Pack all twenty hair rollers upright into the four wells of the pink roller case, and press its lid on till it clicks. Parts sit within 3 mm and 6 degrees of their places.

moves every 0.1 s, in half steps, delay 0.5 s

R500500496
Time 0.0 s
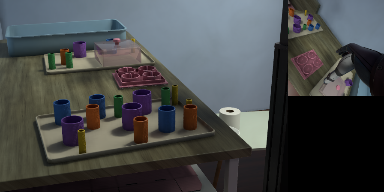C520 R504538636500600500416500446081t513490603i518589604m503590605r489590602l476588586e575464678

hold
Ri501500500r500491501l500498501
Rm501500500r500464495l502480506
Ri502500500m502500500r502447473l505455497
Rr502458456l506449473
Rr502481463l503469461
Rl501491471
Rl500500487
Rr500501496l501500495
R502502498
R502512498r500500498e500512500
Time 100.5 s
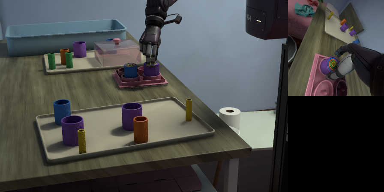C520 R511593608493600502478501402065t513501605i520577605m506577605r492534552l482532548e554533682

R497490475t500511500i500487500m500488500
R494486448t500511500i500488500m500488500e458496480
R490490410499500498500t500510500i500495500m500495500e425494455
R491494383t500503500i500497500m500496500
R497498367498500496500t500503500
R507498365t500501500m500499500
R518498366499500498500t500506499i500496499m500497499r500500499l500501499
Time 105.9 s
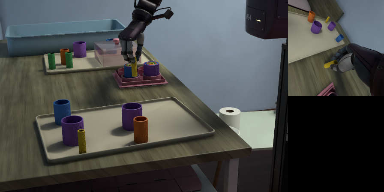C520 R493583580500600499427500431010t513527604i520549605m505550605r491535548l482535543e528532661

R497532594502524499500t500507498i500497499m499496499
R499538564502516499500
R500534535500508500500m499495498l500499500
R501520513501504502500m500495498
R501506502
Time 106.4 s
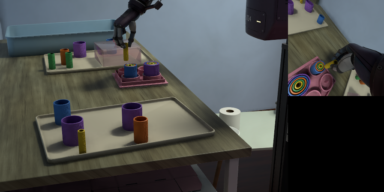C520 R488582614500600499411500455010t513528604i520549605m506550605r491536547l481536543e548532679

hold
hold
hold
hold
hold
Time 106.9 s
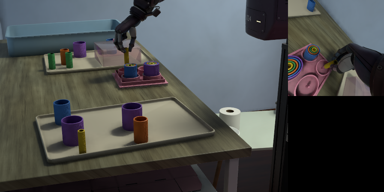C520 R488588623500600500408500462010t513527604i520550605m505550605r491536547l481535543e553533682

R500498496
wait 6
R502502499
R503506497503500501500
R503510497505500502500
R502510495504500505500
R500510496
R501512497
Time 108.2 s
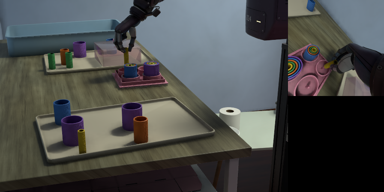C520 R487588623500600500407500462010t513527604i520549605m505550605r491536547l481535543e553533682

R502512499
R502510499
R502510499
R501512497
R501512497
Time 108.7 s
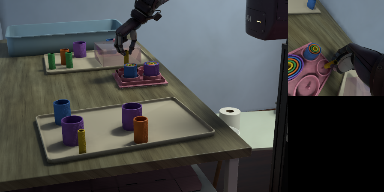C520 R488591622498600502408499462010t513527604i520549605m505550605r491536547l481535543e553533681

R502512499
R502510499
R501510497
R501510497
R501510497
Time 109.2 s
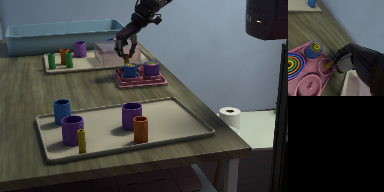C520 R488595622498600502407499462010t513527604i520549605m505550605r491536547l481535543e552534681

R501508497
hold
hold
R500500500t501507498
R500502500t500503499i499498499m500498499
